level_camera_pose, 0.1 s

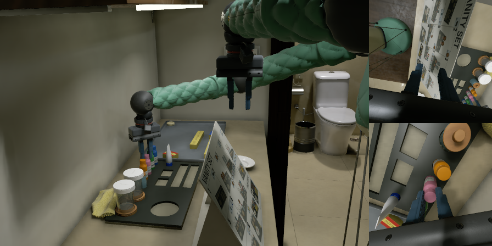R -166 530 1248, 0 100 0, -88 0 -48, 20. L 131 239 873, 0 100 0, -98 1 20, 30. Base. Camera 620, -1 31 95, 100 4 0
R458633562500600500412500452020 L533560468500600500402501520030 B500500500

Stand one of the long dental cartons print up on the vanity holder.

R458633562500600500412500452033
